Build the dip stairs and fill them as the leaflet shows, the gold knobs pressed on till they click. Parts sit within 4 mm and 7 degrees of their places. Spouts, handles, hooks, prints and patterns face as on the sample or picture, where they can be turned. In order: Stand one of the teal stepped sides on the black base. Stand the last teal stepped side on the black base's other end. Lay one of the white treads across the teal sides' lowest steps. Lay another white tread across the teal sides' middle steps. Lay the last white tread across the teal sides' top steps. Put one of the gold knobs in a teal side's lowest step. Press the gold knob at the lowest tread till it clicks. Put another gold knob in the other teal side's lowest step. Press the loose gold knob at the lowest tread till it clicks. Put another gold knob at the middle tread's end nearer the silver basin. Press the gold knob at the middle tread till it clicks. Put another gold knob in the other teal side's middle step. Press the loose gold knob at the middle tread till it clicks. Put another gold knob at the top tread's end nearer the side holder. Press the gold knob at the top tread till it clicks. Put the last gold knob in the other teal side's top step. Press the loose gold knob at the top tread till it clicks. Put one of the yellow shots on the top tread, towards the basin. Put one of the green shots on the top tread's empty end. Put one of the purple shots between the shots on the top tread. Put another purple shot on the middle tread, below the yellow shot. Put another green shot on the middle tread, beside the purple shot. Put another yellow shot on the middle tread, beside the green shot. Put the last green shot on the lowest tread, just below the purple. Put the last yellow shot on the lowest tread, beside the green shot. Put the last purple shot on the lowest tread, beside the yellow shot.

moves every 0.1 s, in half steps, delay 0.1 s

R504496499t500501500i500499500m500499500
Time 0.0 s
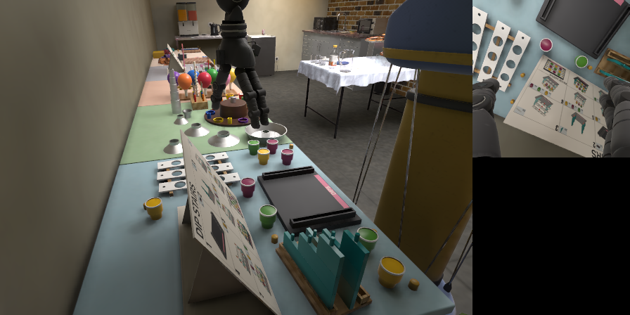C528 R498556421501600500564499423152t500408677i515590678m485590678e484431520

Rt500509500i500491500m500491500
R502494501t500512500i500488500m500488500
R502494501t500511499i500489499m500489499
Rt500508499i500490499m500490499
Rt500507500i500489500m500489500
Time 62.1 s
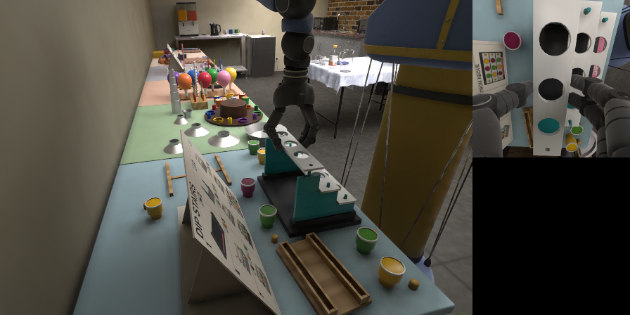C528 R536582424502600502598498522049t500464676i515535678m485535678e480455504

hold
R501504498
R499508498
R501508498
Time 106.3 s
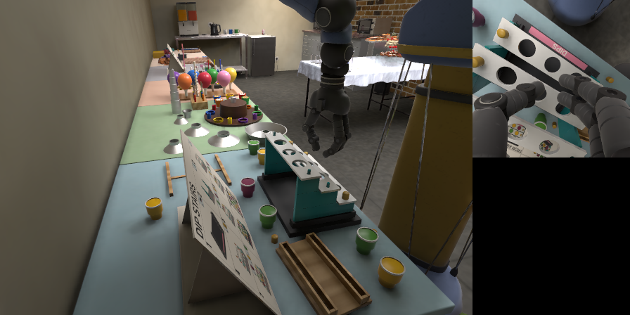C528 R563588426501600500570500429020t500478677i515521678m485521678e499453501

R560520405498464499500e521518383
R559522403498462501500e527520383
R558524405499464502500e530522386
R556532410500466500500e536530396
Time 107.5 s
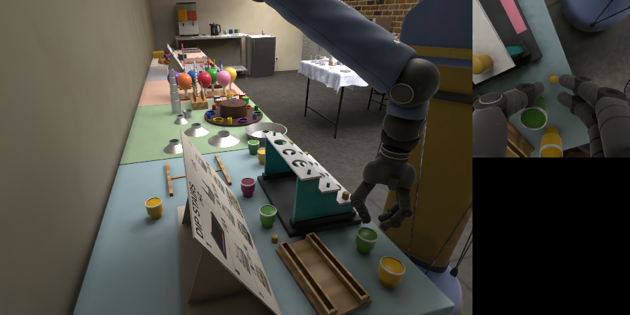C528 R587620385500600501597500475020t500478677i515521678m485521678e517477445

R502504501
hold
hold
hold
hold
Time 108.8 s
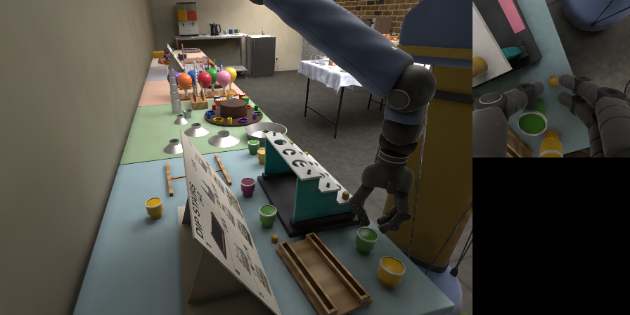C528 R587622386500600500597500475020t500478677i515521678m485521678e517478445

R502528499
R502524499
R500516500t500504500i500495500m500495500
R501510502t500505500i500494500m500494500
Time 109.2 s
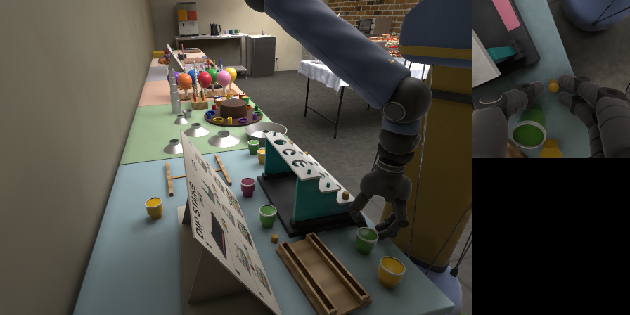C528 R588628385500600500597500475020t500478677i515521678m485521678e518483445

Rt500505500i500494500m500494500
Rt500505500i500494500m500494500
Rt500505500i500494500m500494500
Rt500500499i500497500m500494500
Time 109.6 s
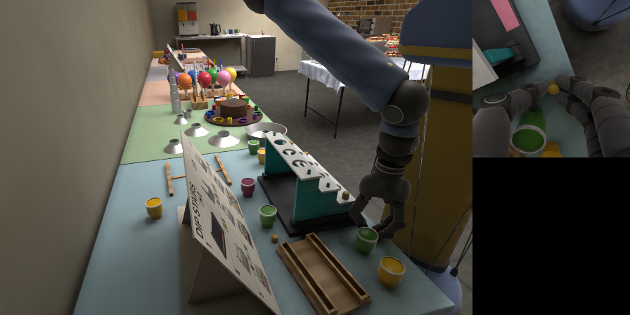C528 R587629386500600500597500475008t500484677i515514679m485514679e519484445

Rt500503499i500497499m500498499
Rt500506497i500496497m500497497
Rt500510496i500494497m500496497
R502496499
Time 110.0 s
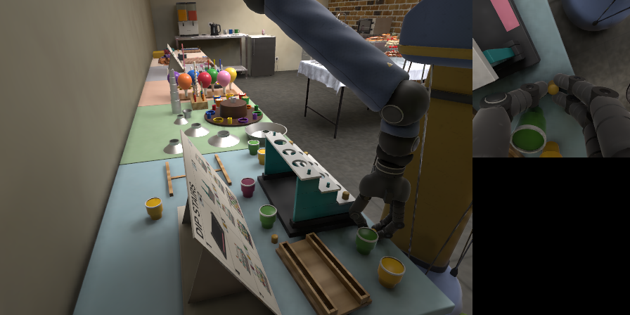C528 R587629386500600500597500475006t500484676i515513678m485512678e519484445

R502486499t500508497m500495498
R502470501e496478499
R501442502502502501500t500507498e489456501
R498418501502504501500e483444509
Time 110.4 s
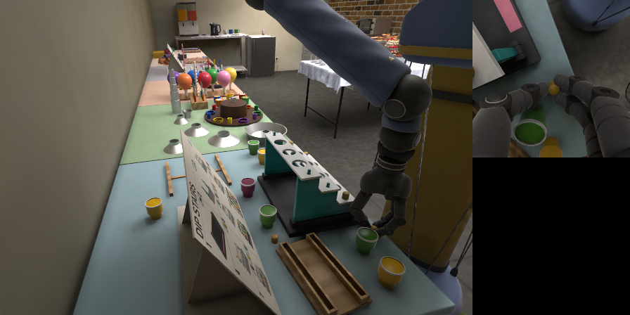C528 R587625386500600500597500475005t500485676i515513678m485512678e518482445

R489400503500512500500e477434522
R479394508500520500500e474428532
R467404513500528500500
R462422516500534500500
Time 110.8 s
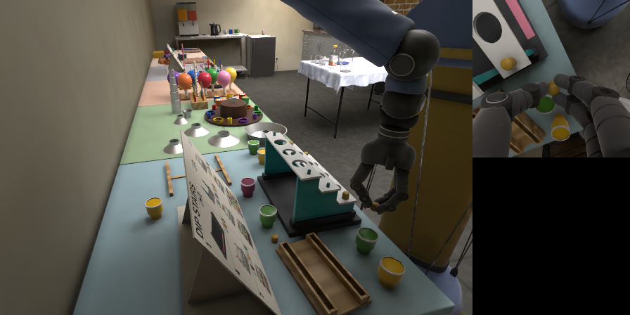C528 R584605387500600500594500465005t500485676i515513678m485512678e514468449

R457446516500538500500
R457458516500538500500
R457466516502538501500
R457466516502538501500e481480549
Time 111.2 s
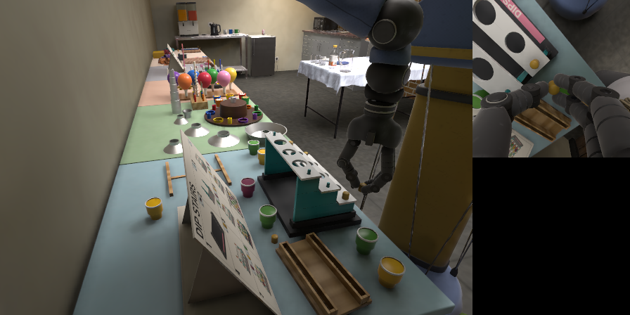C528 R574594391500600499581499441005t500485676i515513678m485512678e508460460

R457464516500538500500e483474549
R459464519500538500500
R459466519500538500500
R459470517500536500500
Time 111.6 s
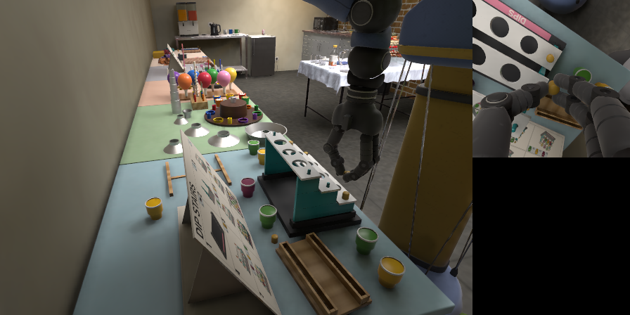C528 R565587395500600499561499421005t500485676i515513678m485512678e505455470

R462494514500532500500
R469520512500526500500
R483532507500516500500
R495528503
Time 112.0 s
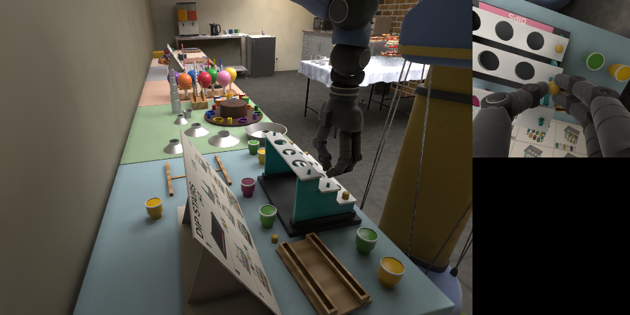C528 R557587397501600499543499410005t500485676i515513678m485512678e503456478

R504516499
R504504499
hold
hold
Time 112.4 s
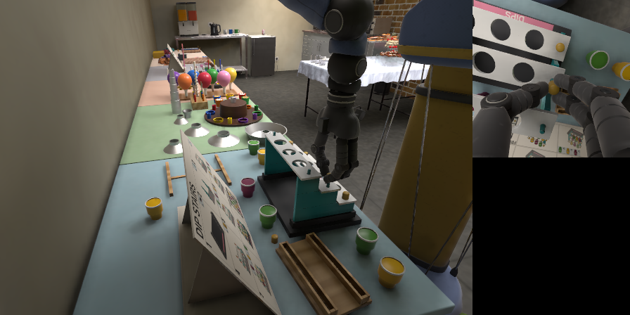C528 R557591397500600499542499409005t500485676i515513678m485512678e503459479

R504504501
R503508503
R504510501e499504502
R502508501
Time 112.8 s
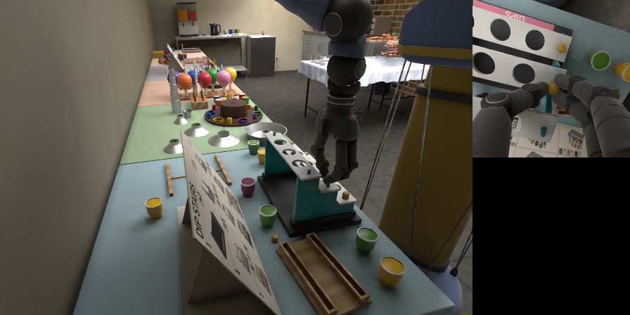C528 R557592398500600499542499409005t500485676i515513678m485512678e503460479

R504510499
R504514501
hold
R502502501
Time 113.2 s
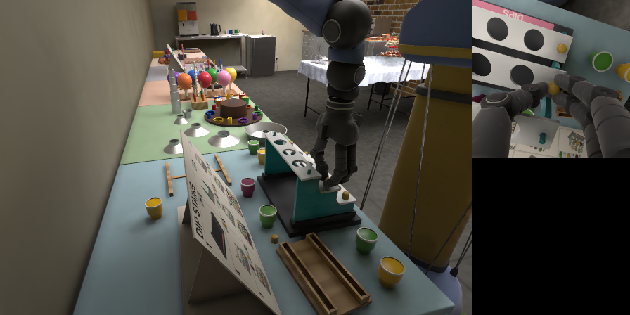C528 R557595398500600499542499409005t500485676i515513678m485512678e503461478

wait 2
Rt500504499i500497499m500498500
R502500499t500499500i500499500m500499500
Rt500499500i500502500m500501500
R504496499t500497500i500503500m500503500
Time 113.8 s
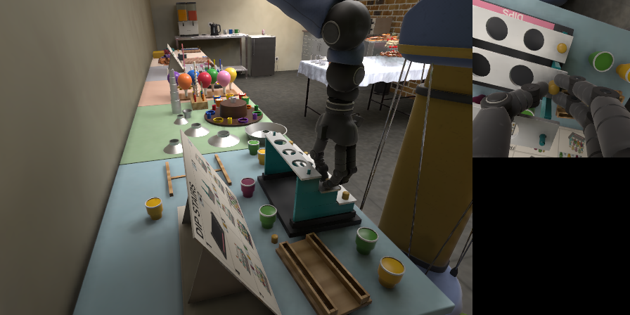C528 R557595398500600499542499409006t500485677i515513679m485513678e503461478

R504490501t500497500i500504500m500504500
R502482501t500494500i500506500m500507500
R502478501t500496500
R504478499t500506500i500494500m500495500
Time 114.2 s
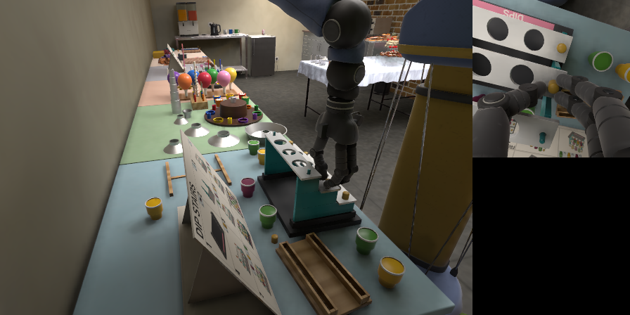C528 R557594398500600499542499409014t500481677i515517678m485517678e503460479

R504486501t500506500i500494500m500495500
R501494502t500506500i500494500m500494500
Rt500506500i500494500m500494500
Rt500506500i500494500m500494500
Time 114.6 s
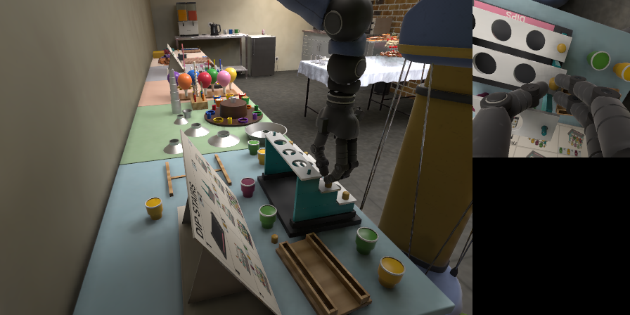C528 R557591398500600499542499409007t500485677i515514679m485514678e503459479

Rt500506500i500494500m500494500
Rt500503499i500497499m500497499
R502504501t500506498i500495498m500495498
R502514501t500506498i500495498m500495498
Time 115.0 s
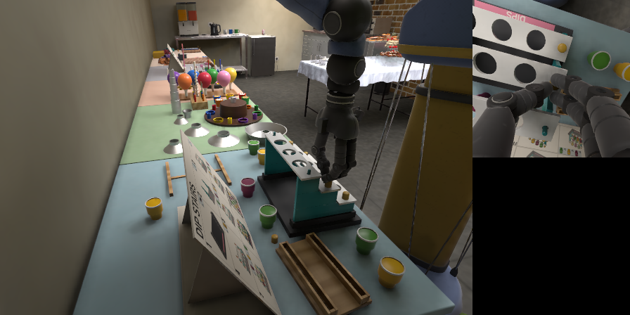C528 R557591398500600499542499409000t500491677i515508679m485508678e503459479

R504520501t500507497i500494498m500494498
R504524501t500503498i500497499m500497499
R502530501i500497499e501516498
R501536502t500504499
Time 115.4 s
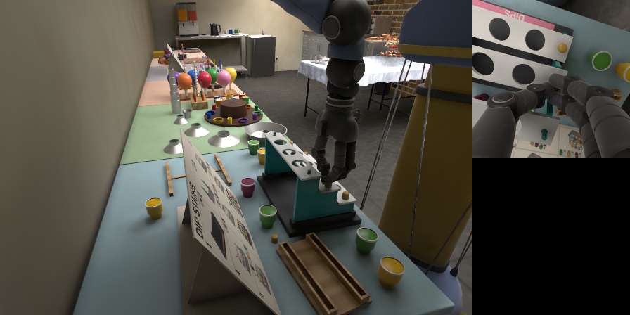C528 R557593398500600499542499409000t500493676i515505677m485506677e503460479

R501536502
R501536504
hold
hold
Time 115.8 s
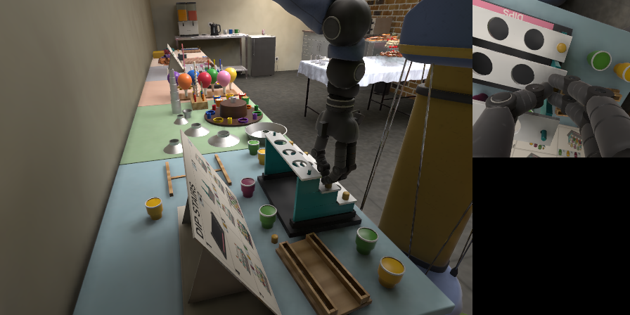C528 R557593398500600498542498409000t500492675i515505676m485505676e503460479

R501522504
R501506504
R501480502
R501450502
R499418498499492502500t500499500i500501500m500501500
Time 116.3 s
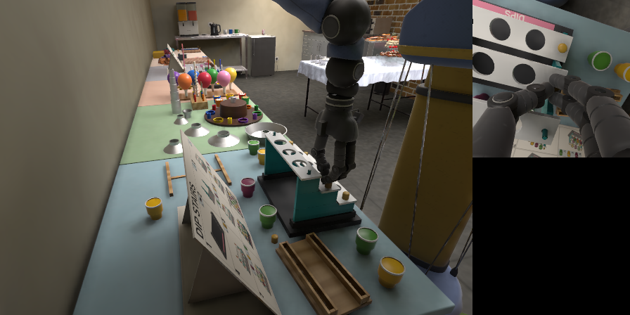C528 R556592398501600499542499409000t500493676i515506678m485506677e503459479

R493406496499482502500t500491500i500509500m500509500e499434510
R486432492502472501500t500486501i500514501m500514501e501446504
R478466489502466501500t500487501e501470502
R474490488502462501500e502488501
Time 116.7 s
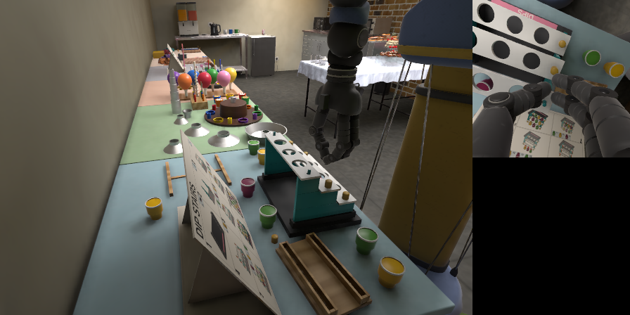C528 R554576397500600499552499415005t500486676i515513678m485513677e502447481

R471492485502462501500t500497500i500503500m500503500e499490502
R477498487502462501500e501496498
R477494487499462502500e499488502
R478498489499462502500e499490504
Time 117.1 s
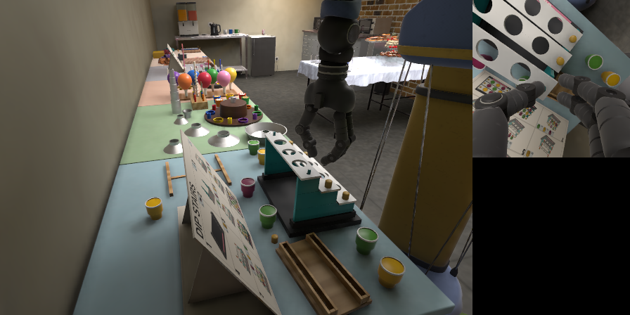C528 R548575394500600500574500432019t500478677i515520678m485520678e502445481

R475494486499462502500
R474498488502462501500
R474496488502462501500
R475496486500464500500
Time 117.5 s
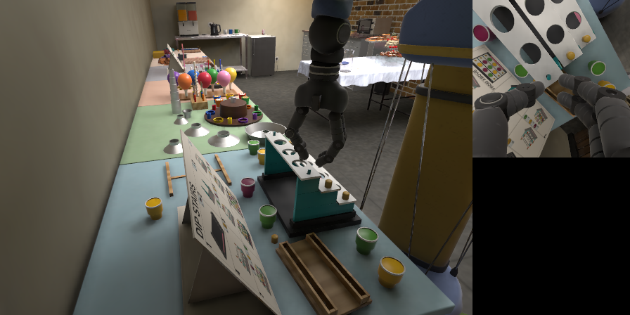C528 R542575392500600500591500459020t500478677i515520678m485520678e503442480

R477494487499464502500
R476496489499462502500e504486495
R477496487499462502500e504484493
R474496488500462500500e501492498
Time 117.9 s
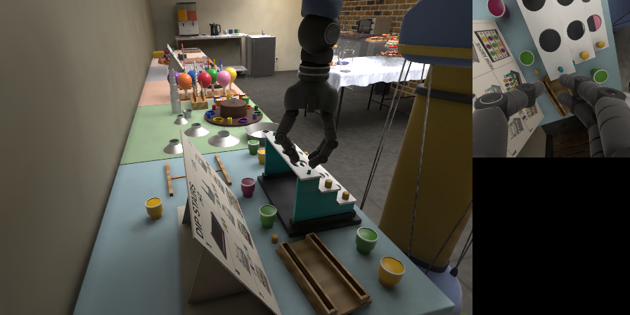C528 R537574389500600500598500482020t500478677i515520678m485520678e503440480

R475492486500462500500
R476496489502462501500
R476498489501462502500
R475498486499464502500
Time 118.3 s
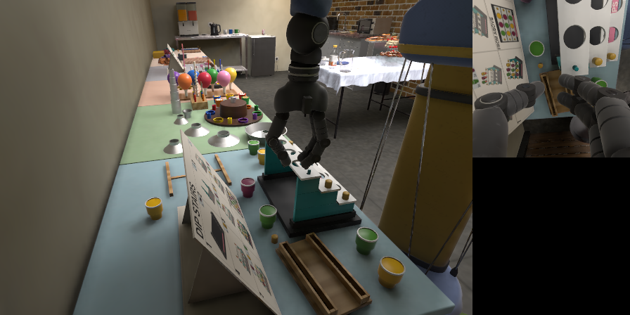C528 R531574387500600500600500510020t500478677i515520678m485520678e503437478

R475502486500464500500
R476516489500462500500
R478534489499464502500e503514484
R482562490499468502500e503530476
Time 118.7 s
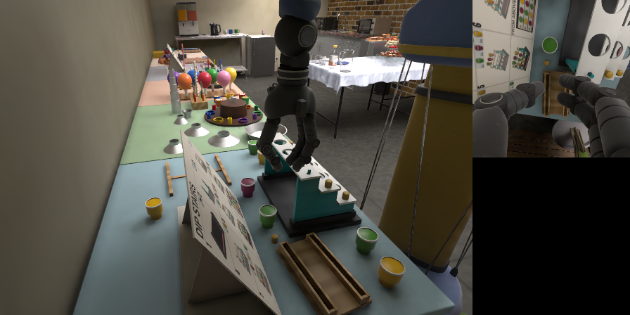C528 R525575384500600500593500537020t500478677i515520678m485520678e504437476

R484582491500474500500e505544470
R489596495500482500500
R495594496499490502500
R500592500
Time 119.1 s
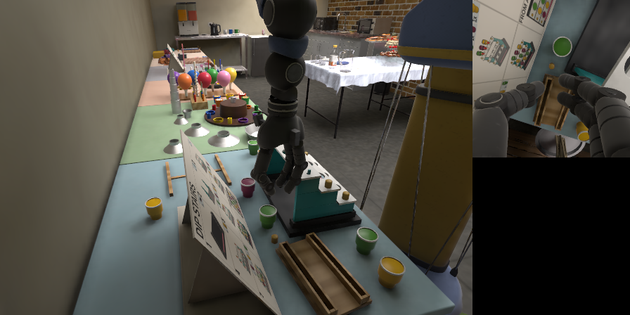C528 R521592382500600500584499554020t500478677i515520678m485520678e505444470

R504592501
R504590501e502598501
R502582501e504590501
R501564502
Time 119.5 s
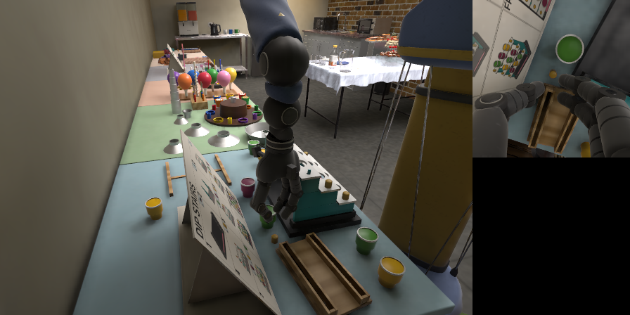C528 R521612382500600500583500555020t500478677i515520678m485520678e506460467

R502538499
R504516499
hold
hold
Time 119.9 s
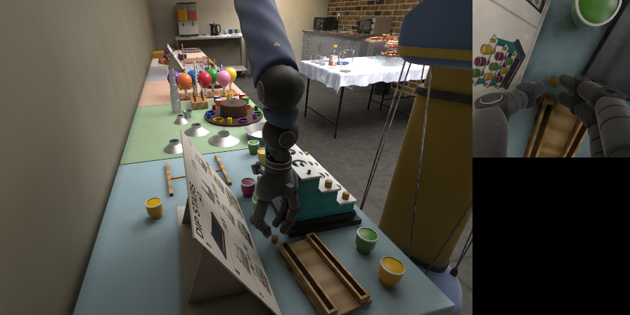C528 R521622382500600500583500555020t500478677i515520678m485520678e507469466

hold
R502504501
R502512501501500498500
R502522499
